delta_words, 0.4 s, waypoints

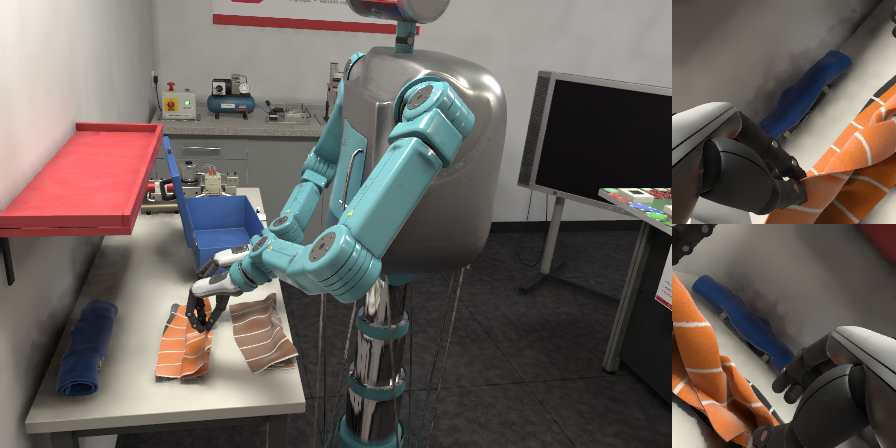R -244 685 1225, -38 92 -12, -87 -40 -28, 35, tips 15 22 125, 21 72 126, 4 72 126. L -231 658 1043, -18 98 1, 98 18 -2, 0, tips 16 -39 125, 24 -51 126, 3 -50 126. Base. Camera 768, 2 37 93, 100 -6 0

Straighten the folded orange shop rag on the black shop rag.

R right 4 near 2 tipaway 0 open 1t500500500i500500500m500500500 L right 2 up 1 near 1 tipaway 0t501480493i496513495m501505497 B499500500
